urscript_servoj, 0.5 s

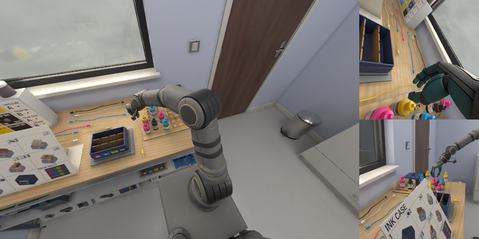R joints 1 25 28 99 -9 19 -14, 540 224 177, 10 -3 -99, 77 63 6, 19, tips 13 23 105, 20 55 106, 6 56 106. Torso joints 544. Base. Camera 11 134 711, 60 -21 -78, -33 -94 0
servoj([0.0248, 0.4437, 0.4850, 1.7194, -0.1515, 0.3280, -0.2434])
rq_move(194)
set_thumb([0.013, 0.023, 0.105])
set_index([0.020, 0.055, 0.106])
set_middle([0.006, 0.056, 0.106])
set_torso([0.544])
set_base([0.000, 0.000, 0.0000])

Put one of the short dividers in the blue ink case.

servoj([0.5656, 0.8011, 0.8924, 1.3905, -0.0827, 0.7018, -1.1040])
rq_move(193)
set_base([0.000, 0.000, -0.0005])
